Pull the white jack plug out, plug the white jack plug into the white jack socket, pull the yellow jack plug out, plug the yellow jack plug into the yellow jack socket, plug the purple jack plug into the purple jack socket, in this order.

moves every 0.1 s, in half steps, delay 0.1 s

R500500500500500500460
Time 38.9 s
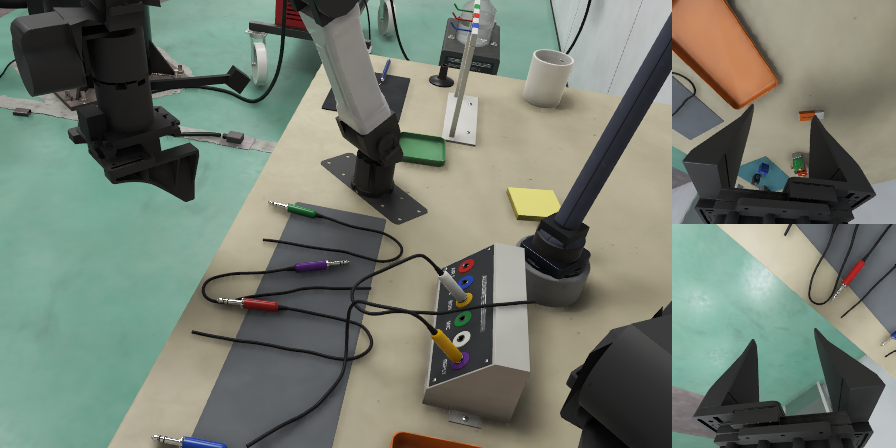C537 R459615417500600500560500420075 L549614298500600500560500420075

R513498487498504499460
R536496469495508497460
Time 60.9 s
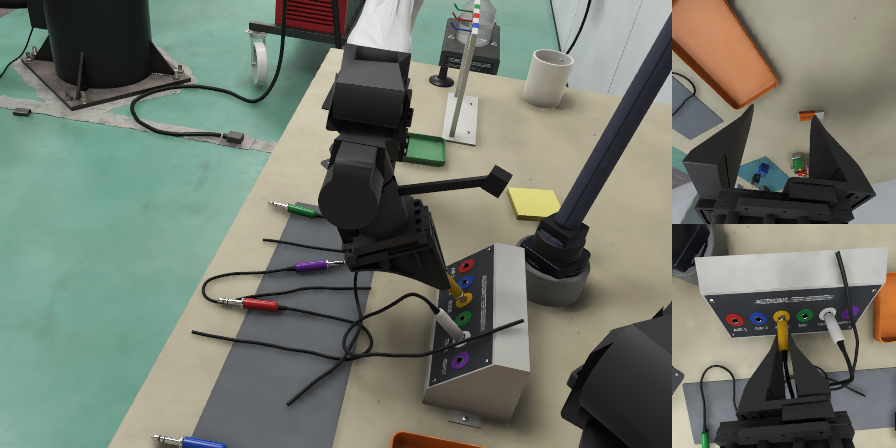C537 R544626391538591485490488401012 L549614298500600500560500420075

R518512512506496495500
hold
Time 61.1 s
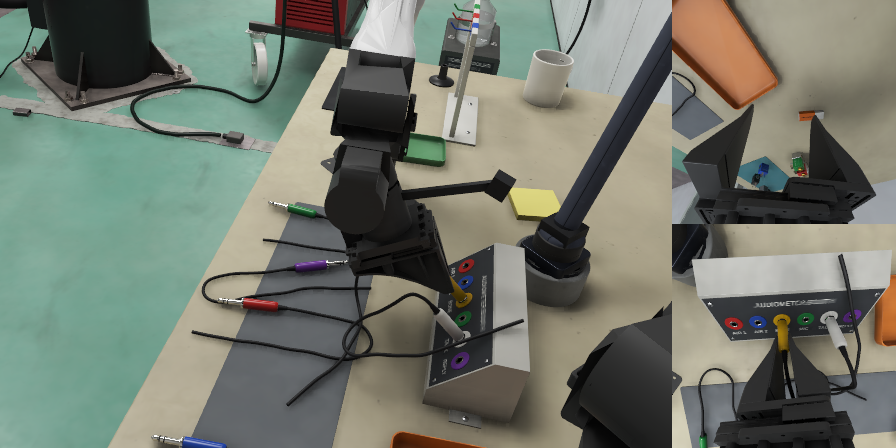C537 R545627390538591485490488401012 L549614298500600500560500420075

R507506507504498498500
R498502503502500501500
R494502501501502503500
R492500497
R492500497501502503500
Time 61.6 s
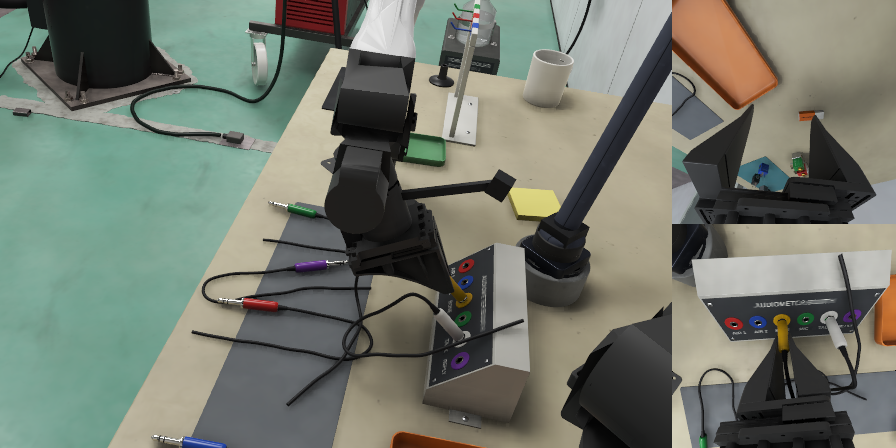C537 R545627390537591484490487401012 L549614298500600500560500420075

hold
hold
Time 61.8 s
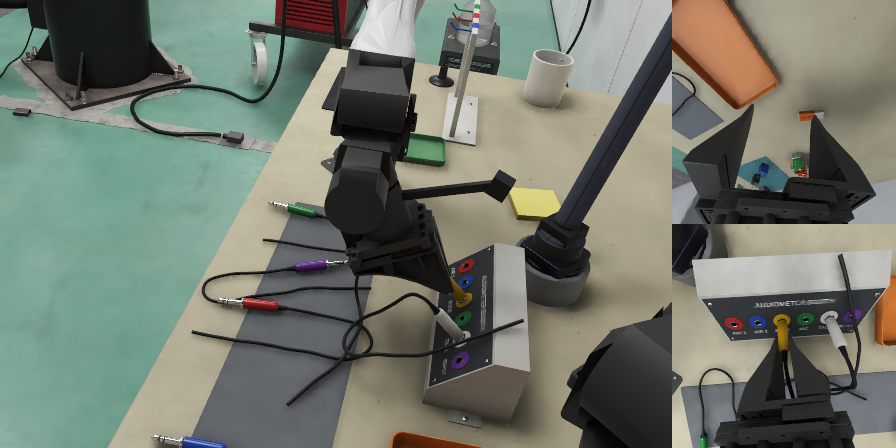C537 R544627390537591484489487401012 L549614298500600500560500420075

R496502499499500502512
hold
R498502499
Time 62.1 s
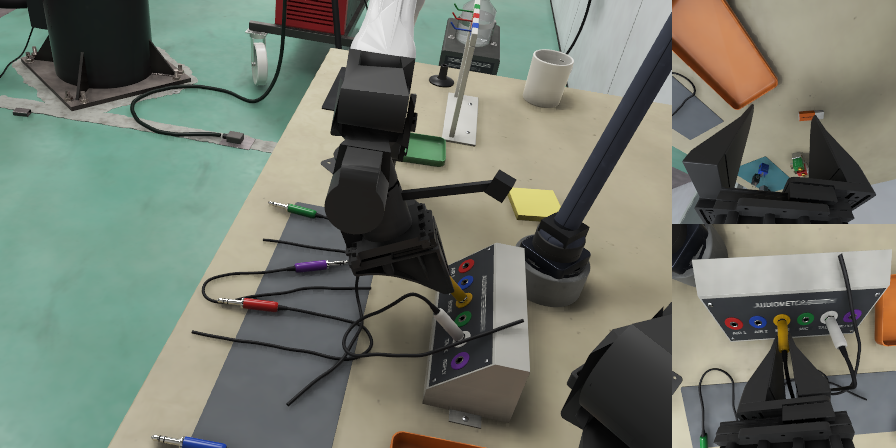C537 R544627390537591484489487401016 L549614298500600500560500420075

R500496500
R503476502
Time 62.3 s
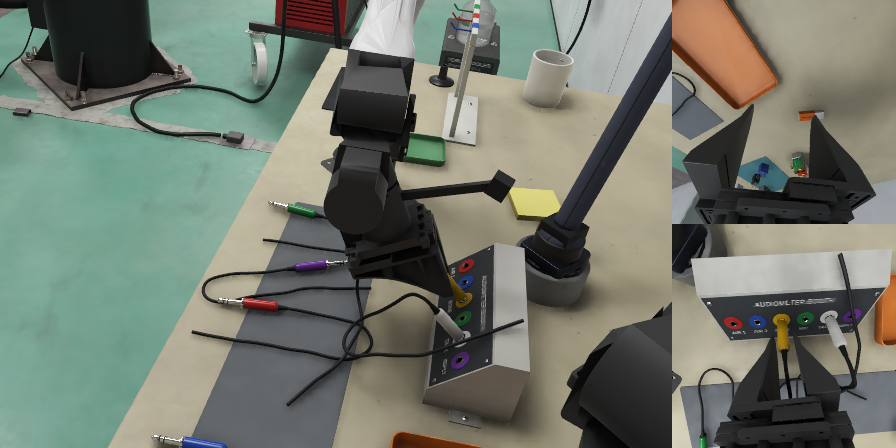C537 R544627390537591484489487401024 L549614298500600500560500420075

R508452506501500503500
R498436506499498504500
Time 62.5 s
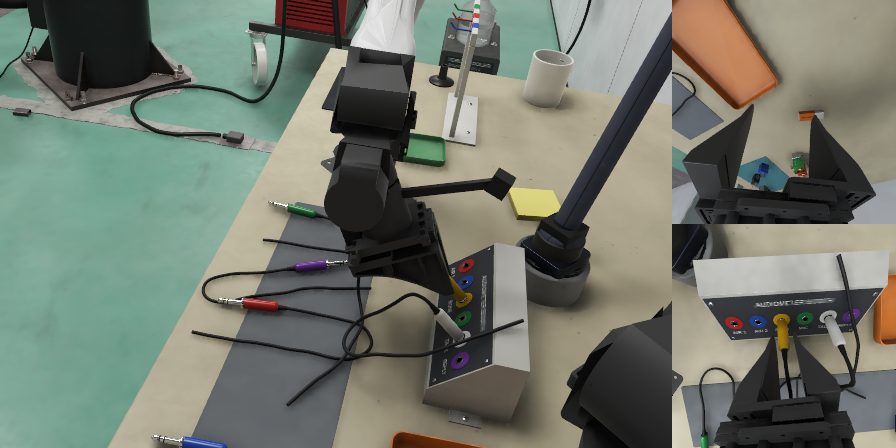C537 R544626390537591484489487401024 L549614298500600500560500420075

R477432509499496504500
R441450516499490504500
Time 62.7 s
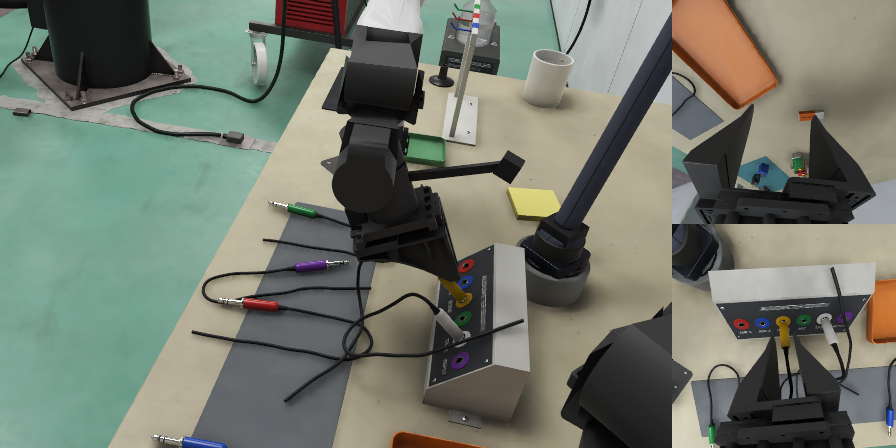C537 R545619391536592484490487401024 L549614298500600500560500420075

R405474522499486504500
R385490530499484504500
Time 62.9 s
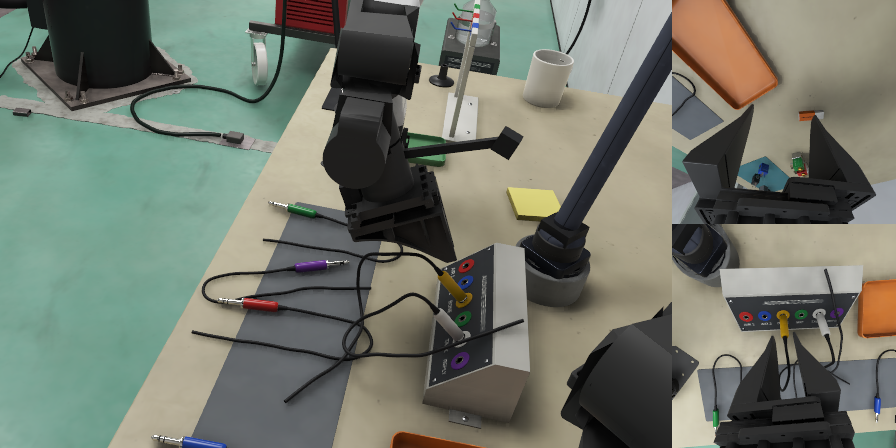C537 R540614392535592485492486401024 L549614298500600500560500420075

R382498538498482503500
R384508549496482502500
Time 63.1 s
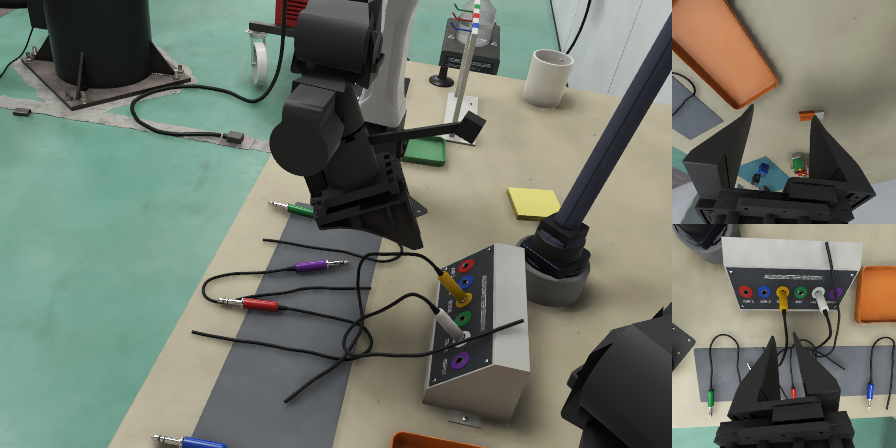C537 R530613394535593486498486401024 L549614298500600500560500420075

R387516556496482499500
R395524566495482497500
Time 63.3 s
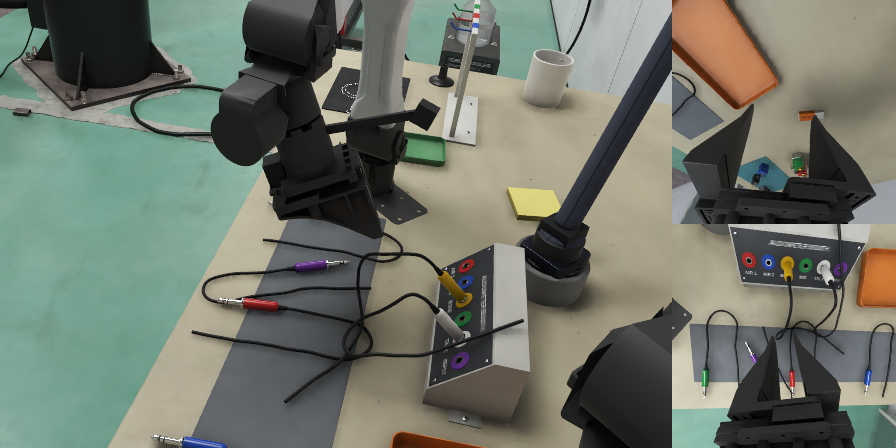C537 R519613399535593487504485401024 L549614298500600500560500420075

R407532570496484495500
R426540566500484490500
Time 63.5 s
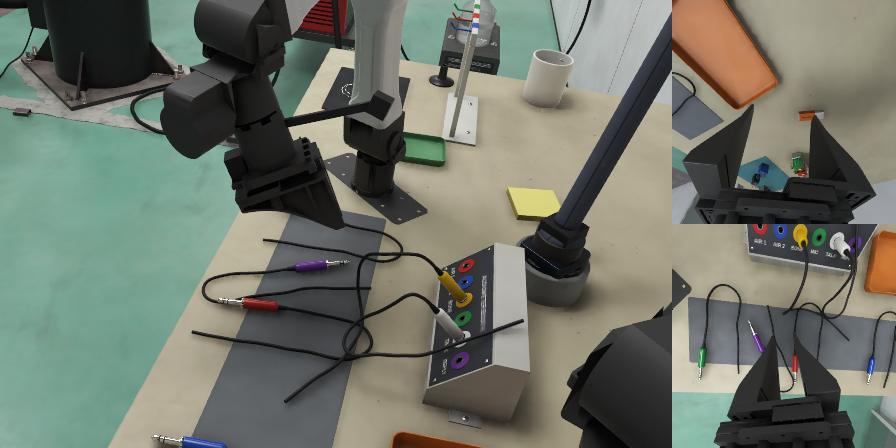C537 R508615405536592488510483402024 L549614298500600500560500420075

R447548553503482485500
R474550535510482482500
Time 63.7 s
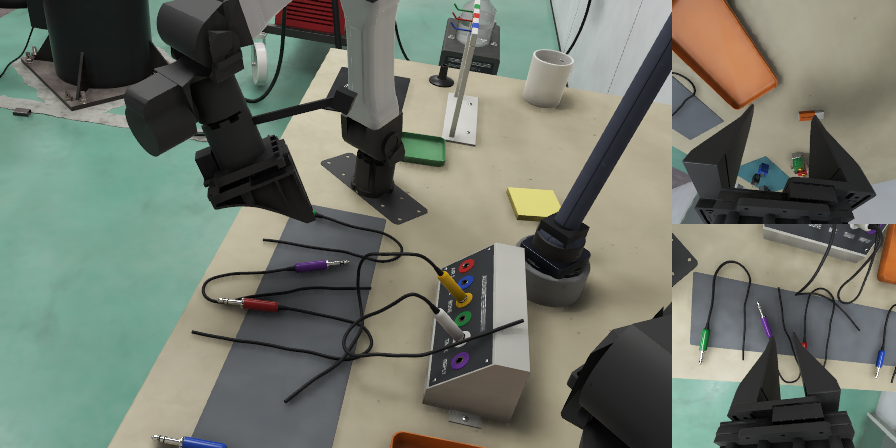C537 R501619411539591489514482403024 L549614298500600500560500420075

R494546515514484480500
R502540504515488481500
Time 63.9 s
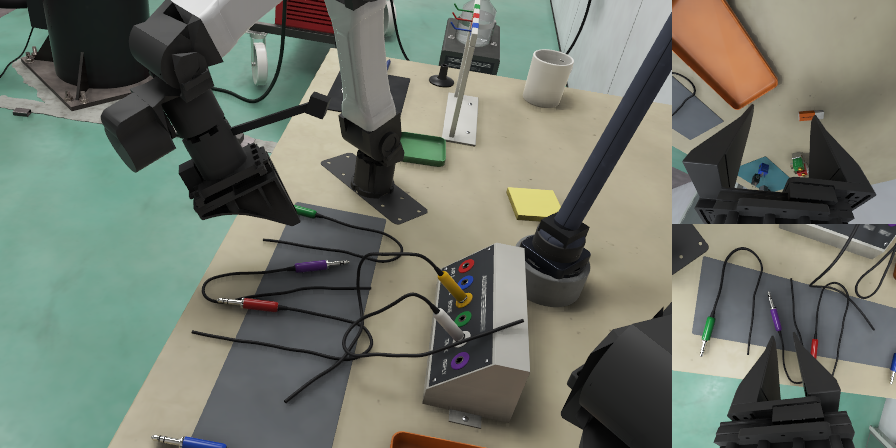C537 R498624414545589493519483403024 L549614298500600500560500420075

R502534501515492486500
R502524501510494490500
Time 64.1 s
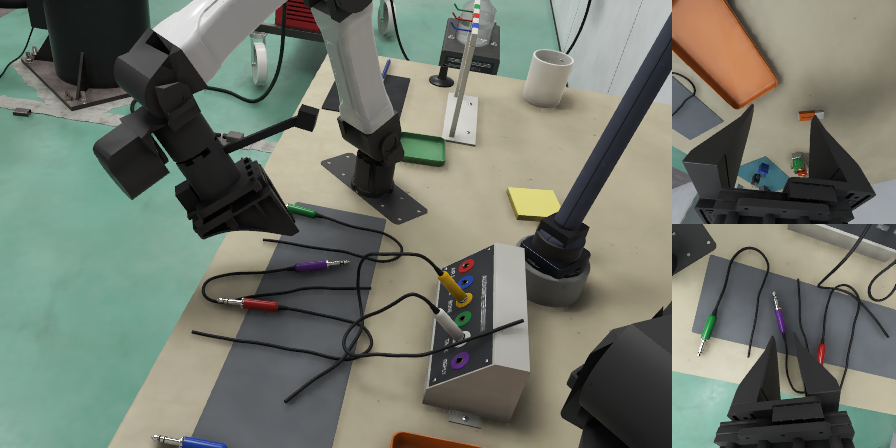C537 R498628415551586500522487403024 L549614298500600500560500420075

R502514501506496495500
R502508501
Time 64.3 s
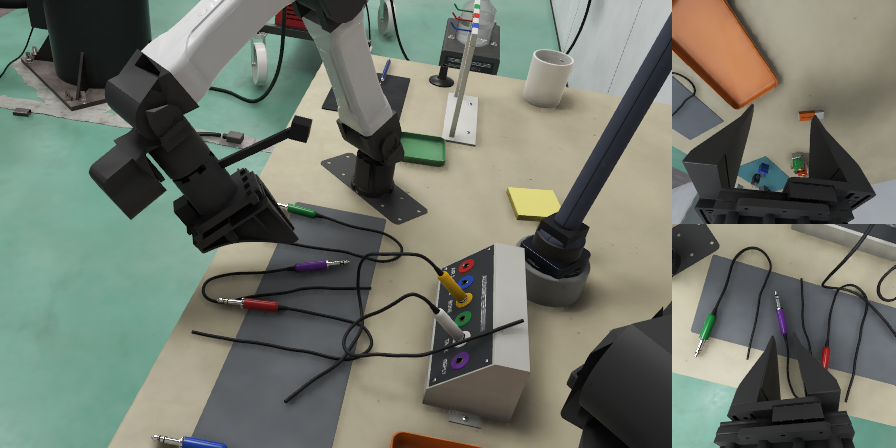C537 R498631415554584504524489403024 L549614298500600500560500420075

R500504500501498498500
R500502500501498498500
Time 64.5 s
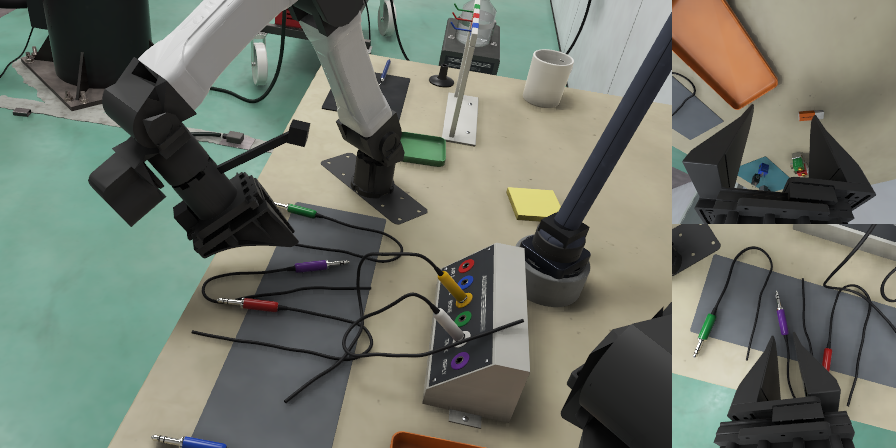C537 R498631415554584505524490404024 L549614298500600500560500420075

hold
hold
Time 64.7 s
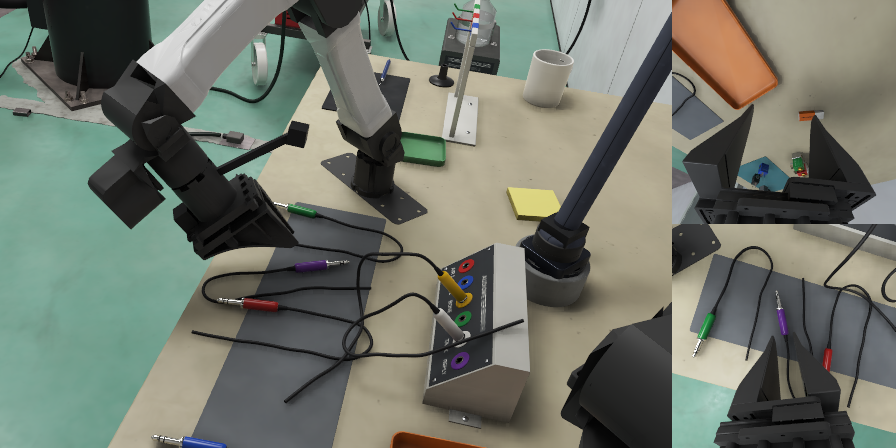C537 R498632415555584505525490404024 L549614298500600500560500420075

R515512506500498500500
R528524509500494500500
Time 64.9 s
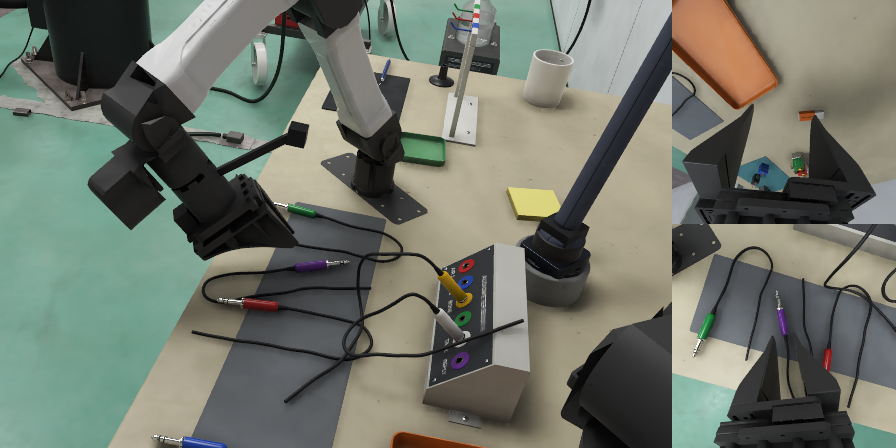C537 R498632415555584506525490404024 L549614298500600500560500420075

R532534507
R527538504500496500500
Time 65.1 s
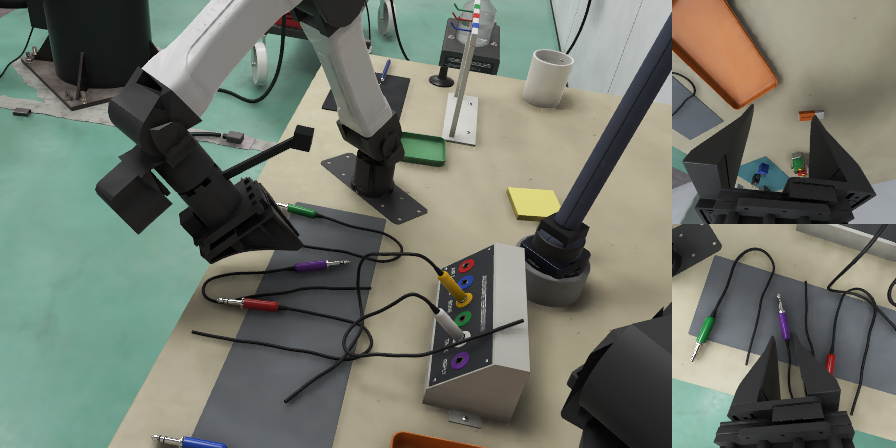C537 R500633415555583506526490404024 L549614298500600500560500420075

R519538501
R512532501
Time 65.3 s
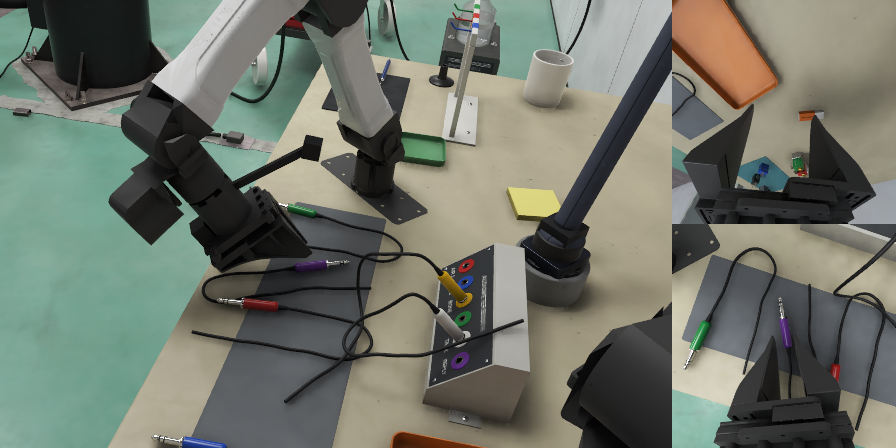C537 R503637416555583507528490404024 L549614298500600500560500420075

R507524500
R506516499
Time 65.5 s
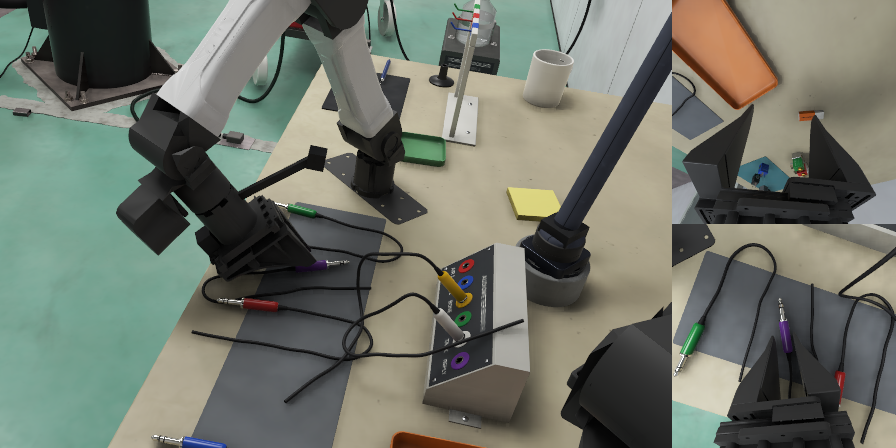C537 R504640416555583508528490405024 L549614298500600500560500420075

hold
R503504499
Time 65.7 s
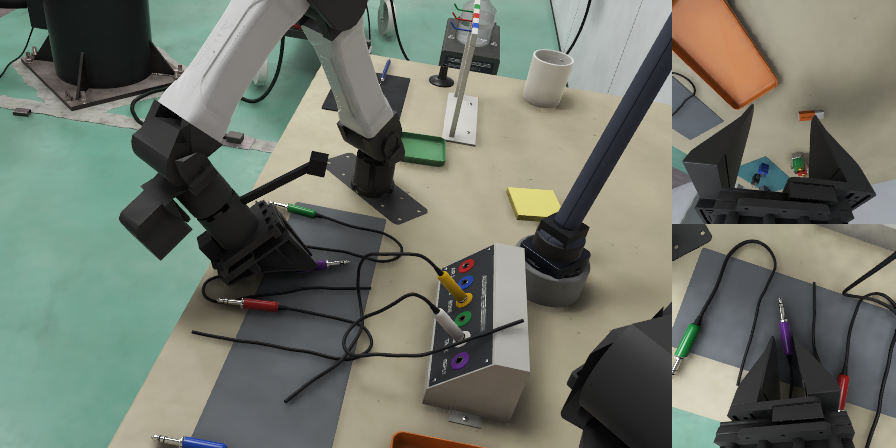C537 R505642416555583508528490405024 L549614298500600500560500420075

hold
R501502498
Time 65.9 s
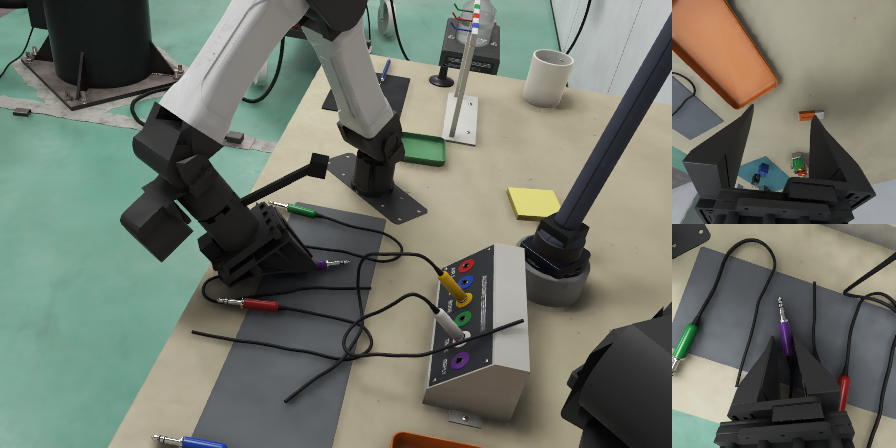C537 R505642416554584508528490405024 L549614298500600500560500420075

hold
hold
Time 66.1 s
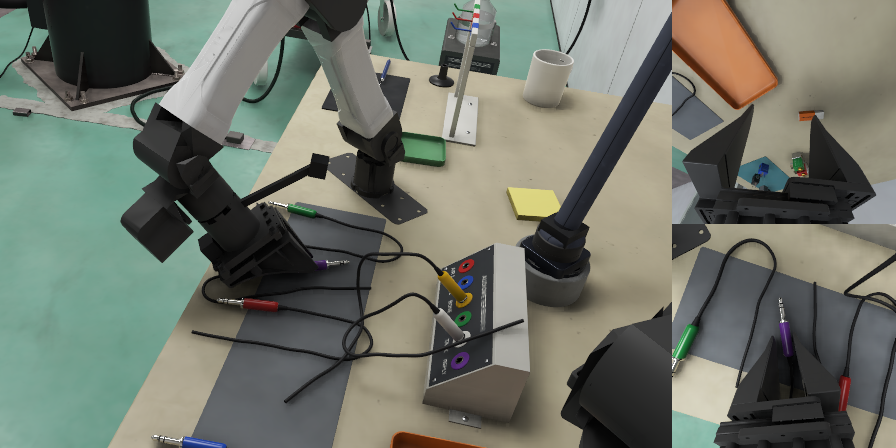C537 R505643416555583508528490405024 L549614298500600500560500420075

R501500498500500500476
hold
hold
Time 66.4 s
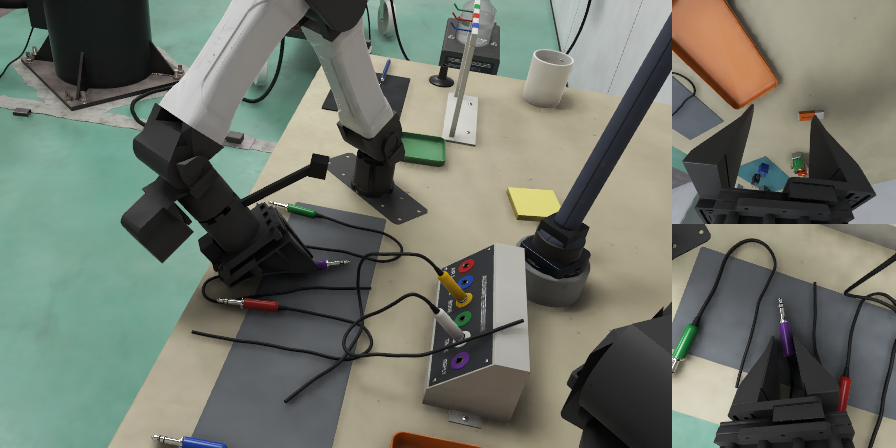C537 R505643416555583508528490405023 L549614298500600500560500420075

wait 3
R500498500
R498480503499502502500
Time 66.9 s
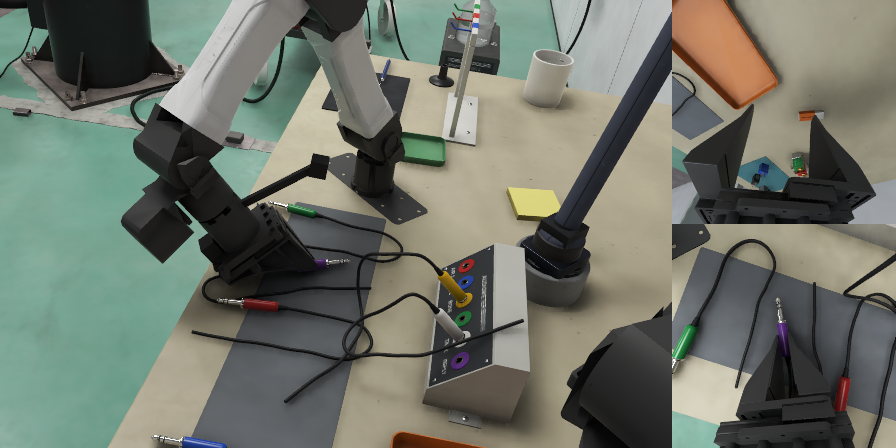C537 R505642416555583508528490405012 L549614298500600500560500420075

R495456504498502503500
R496436502494504513500
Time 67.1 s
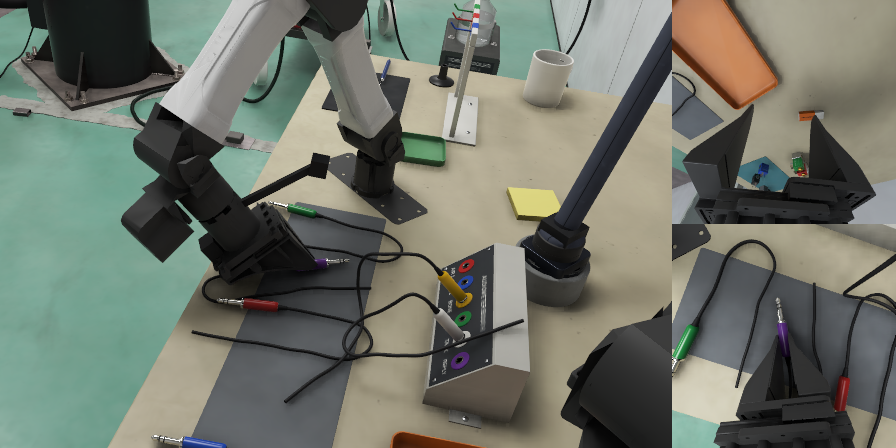C537 R505642416555583508528490405012 L549614298500600500560500420075

R497424498490506522500
R497418493485508529500
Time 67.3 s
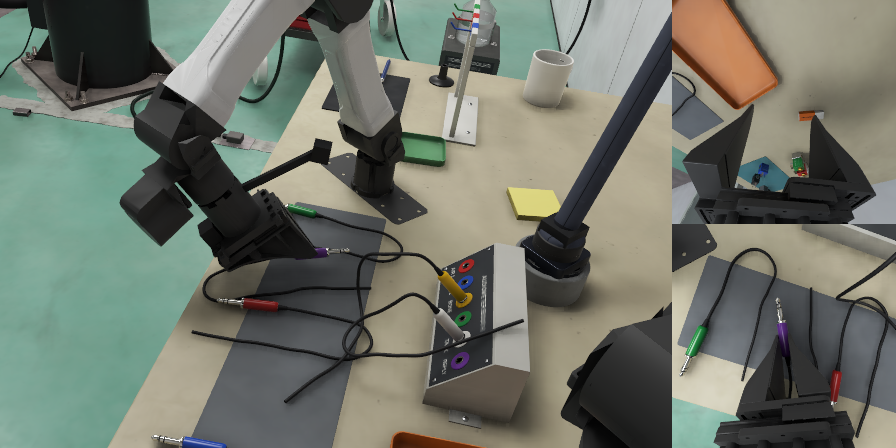C537 R504636416552585505528489404012 L549614298500600500560500420075

R499416494481508531500
R500414500479510534500
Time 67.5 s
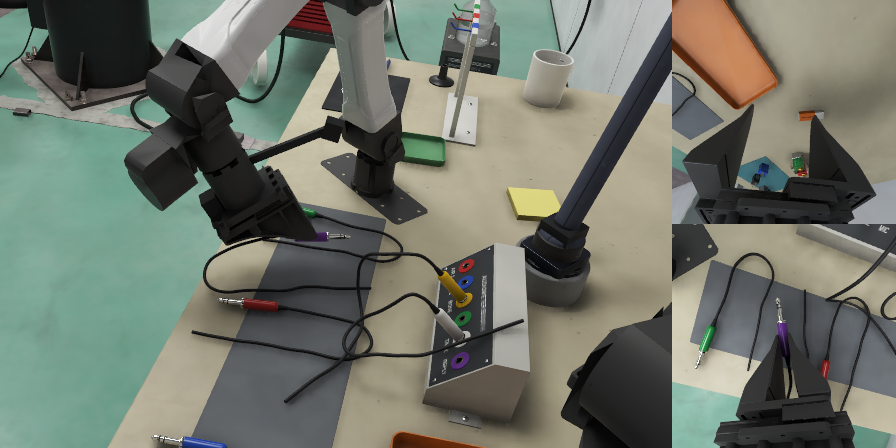C537 R504628416544590500526487404012 L549614298500600500560500420075

R502414504477512533500
R507414507477514533500
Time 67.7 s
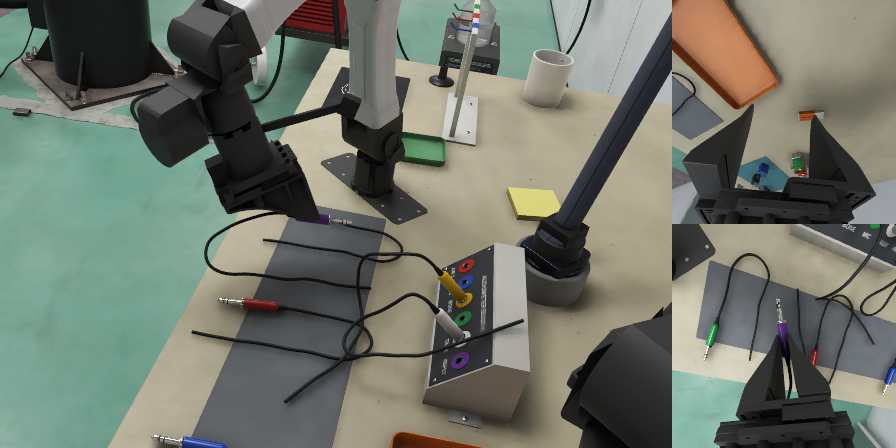C537 R504622415536593494525484405012 L549614298500600500560500420075

R513418502480514533500
R516432472489516531500
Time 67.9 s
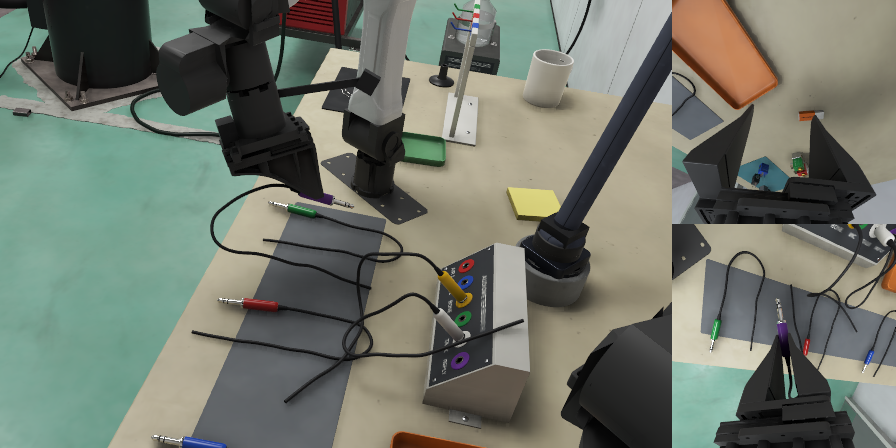C537 R504612416523596484523479405012 L549614298500600500560500420075

R521448437497518529500
R530470409502520526500
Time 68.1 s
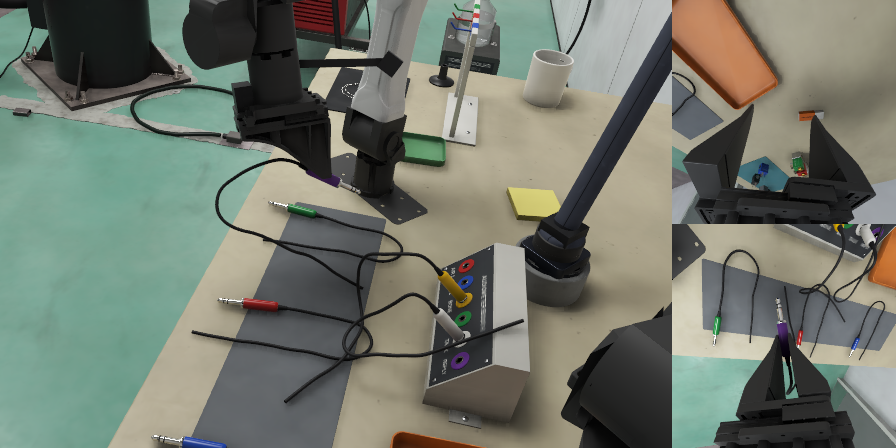C537 R505605414511597478521476405012 L549614298500600500560500420075

R537486397504520522500
R548494395501518520500
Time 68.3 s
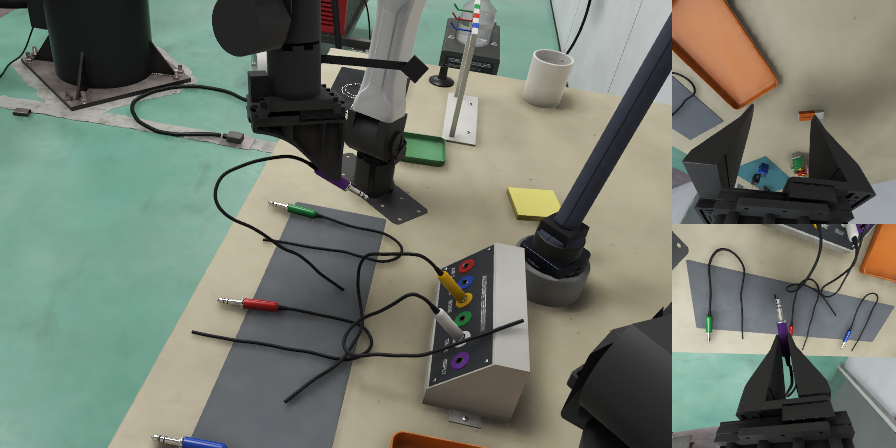C537 R508602406501598478517478404012 L549614298500600500560500420075

R555496397498516518500
R566496400494516515500
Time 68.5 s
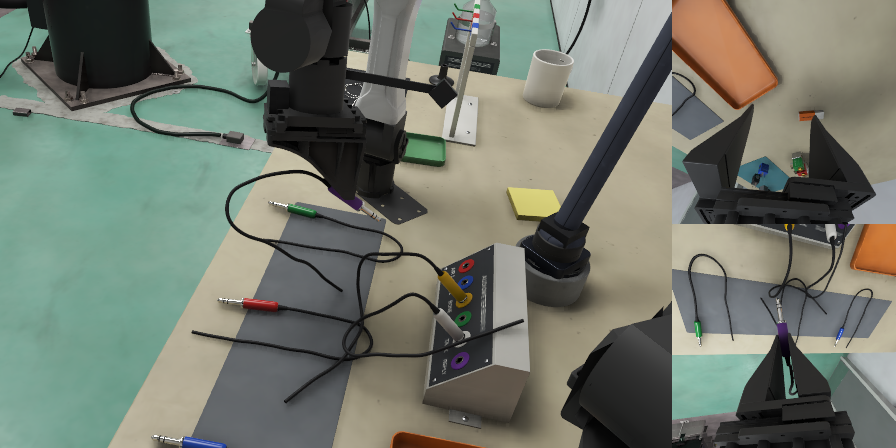C537 R511601398495598479513480403012 L549614298500600500560500420075

R574498403492516516500
R573512414488514514500
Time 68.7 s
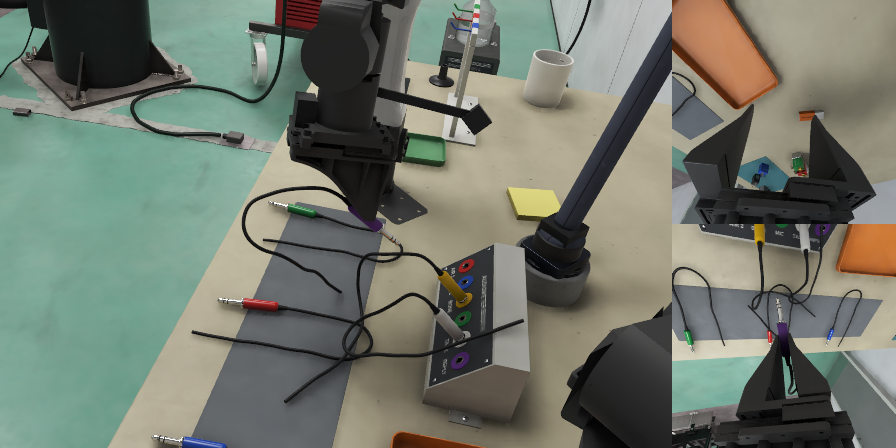C537 R518601386487597478508479402012 L549614298500600500560500420075

R566532431488512511500
R541554458
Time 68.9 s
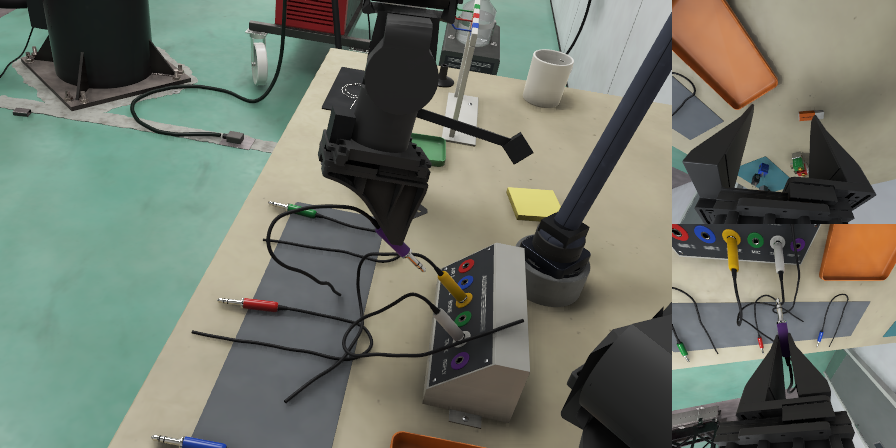C537 R523601380482596477505477403012 L549614298500600500560500420075

R517570478496504502500
R510568490
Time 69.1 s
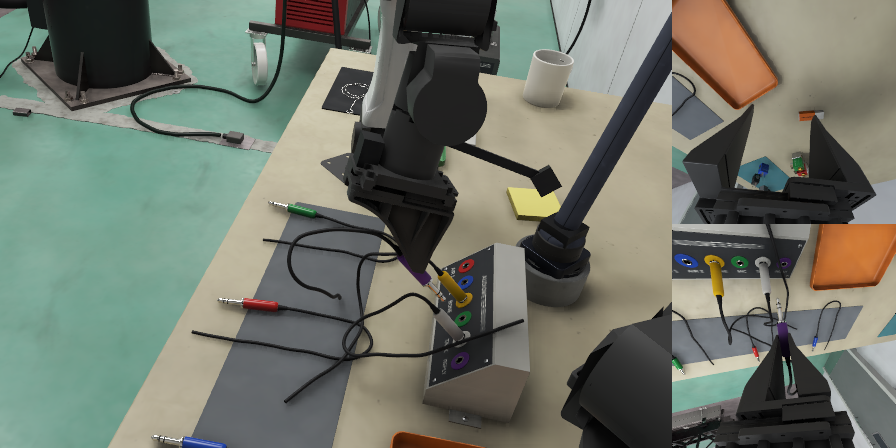C537 R530606373478594473502473404012 L549614298500600500560500420075

R512556493
R511536495
